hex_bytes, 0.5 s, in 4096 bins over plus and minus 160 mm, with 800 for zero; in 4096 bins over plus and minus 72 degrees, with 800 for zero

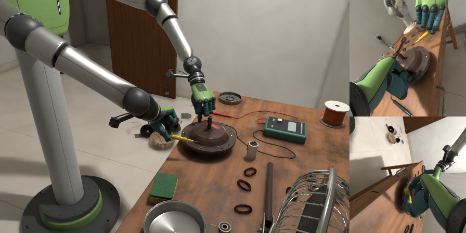R -2 519 764, 54 84 -6, 3 5 100, 3, tips 18 33 107, 18 58 108, 6 46 62, -11 43 55, -22 42 50. L 105 540 917, 7 97 -22, -29 24 93, 0, tips 21 -44 80, 17 -47 124, 6 -44 75, -10 -40 66, -22 -38 60. Camera 1318, 1 50 87, 100 -1 0

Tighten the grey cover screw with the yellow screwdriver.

8487FB88B800800800FFF8008008008008008008008008008008008008008008008017FF800800800800FFF8008008008007F1800800800800800800800800800800
